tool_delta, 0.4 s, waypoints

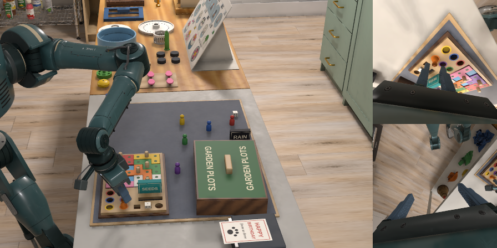R -463 710 960, 0 100 0, 64 0 77, 110. L -162 930 1155, 28 94 20, -57 -1 82, 26. Base. Camera 993, 0 53 85, 100 0 0

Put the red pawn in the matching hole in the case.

R500500500 L415527496500503500500 B500500500
